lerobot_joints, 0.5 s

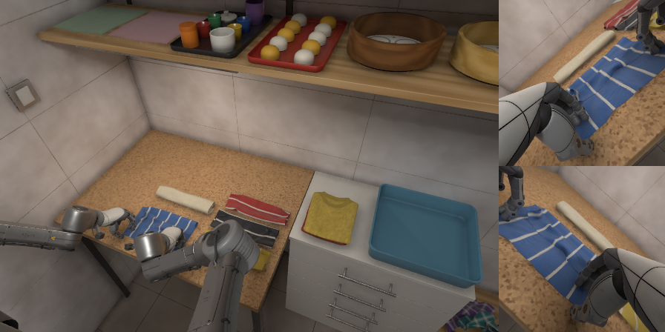R joints 80 1 -113 83 36 -64 118, 551 207 816, 0 0 -100, 98 18 0, 32, tips 15 27 134, 26 75 135, 7 76 135, -11 43 71. L joints 32 79 -79 106 9 -26 81, 545 430 816, 1 0 -100, -99 15 0, 31, tips 15 -27 134, 26 -74 135, 7 -74 135, -11 -44 71. Torso joints 796. Base. Camera 142 -341 1806, 64 33 -69, 41 -91 -5
{"right_j1.pos": 80.5, "right_j2.pos": 0.7, "right_j3.pos": -112.8, "right_j4.pos": 83.5, "right_j5.pos": 35.8, "right_j6.pos": -64.0, "right_j7.pos": 118.2, "right_grip.pos": 31, "right_thumb_x.pos": 14.7, "right_thumb_y.pos": 27.3, "right_thumb_z.pos": 134.5, "right_index_x.pos": 25.8, "right_index_y.pos": 75.0, "right_index_z.pos": 135.2, "right_middle_x.pos": 7.0, "right_middle_y.pos": 75.8, "right_middle_z.pos": 135.1, "right_ring_x.pos": -10.9, "right_ring_y.pos": 43.4, "right_ring_z.pos": 71.4, "left_j1.pos": 31.7, "left_j2.pos": 79.0, "left_j3.pos": -78.7, "left_j4.pos": 105.9, "left_j5.pos": 9.1, "left_j6.pos": -25.9, "left_j7.pos": 81.4, "left_grip.pos": 30, "left_thumb_x.pos": 14.6, "left_thumb_y.pos": -26.8, "left_thumb_z.pos": 134.3, "left_index_x.pos": 25.5, "left_index_y.pos": -73.6, "left_index_z.pos": 135.4, "left_middle_x.pos": 6.6, "left_middle_y.pos": -74.2, "left_middle_z.pos": 135.0, "left_ring_x.pos": -10.6, "left_ring_y.pos": -43.8, "left_ring_z.pos": 71.2, "t1.pos": 796.1, "forward.pos": 0.0, "left.pos": 0.0, "turn_left.pos": 0.0}

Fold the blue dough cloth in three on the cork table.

{"right_j1.pos": 80.3, "right_j2.pos": 0.4, "right_j3.pos": -112.6, "right_j4.pos": 81.7, "right_j5.pos": 36.4, "right_j6.pos": -62.9, "right_j7.pos": 117.2, "right_grip.pos": 15, "right_thumb_x.pos": 16.0, "right_thumb_y.pos": 35.2, "right_thumb_z.pos": 134.7, "right_index_x.pos": 25.8, "right_index_y.pos": 66.2, "right_index_z.pos": 135.3, "right_middle_x.pos": 7.0, "right_middle_y.pos": 66.8, "right_middle_z.pos": 135.2, "right_ring_x.pos": -10.9, "right_ring_y.pos": 43.6, "right_ring_z.pos": 71.6, "left_j1.pos": 33.0, "left_j2.pos": 78.2, "left_j3.pos": -79.6, "left_j4.pos": 104.9, "left_j5.pos": 10.7, "left_j6.pos": -25.9, "left_j7.pos": 80.3, "left_grip.pos": 7, "left_thumb_x.pos": 16.1, "left_thumb_y.pos": -34.5, "left_thumb_z.pos": 134.6, "left_index_x.pos": 25.4, "left_index_y.pos": -64.9, "left_index_z.pos": 135.5, "left_middle_x.pos": 6.6, "left_middle_y.pos": -65.3, "left_middle_z.pos": 135.1, "left_ring_x.pos": -10.6, "left_ring_y.pos": -43.3, "left_ring_z.pos": 71.3, "t1.pos": 795.7, "forward.pos": 0.0, "left.pos": 0.0, "turn_left.pos": 0.0}
